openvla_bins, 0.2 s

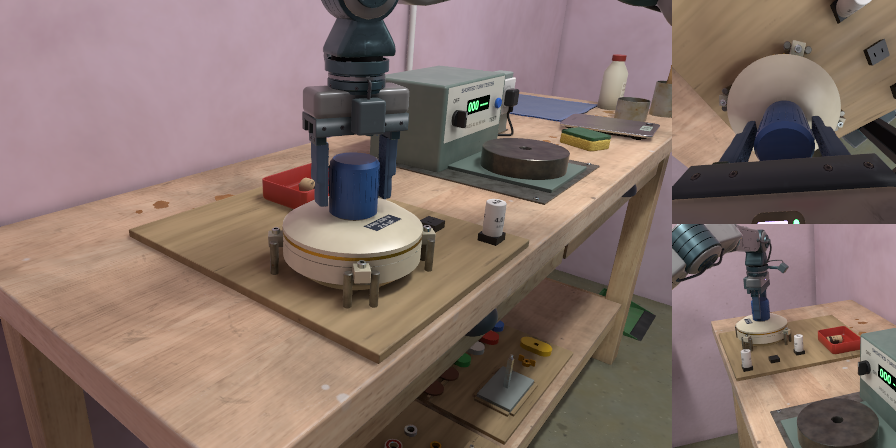R 21 -39 661, -1 92 39, 93 -13 34, 70. Camera 334, 2 -92 -39

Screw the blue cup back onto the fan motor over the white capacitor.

128 128 128 130 52 98 161
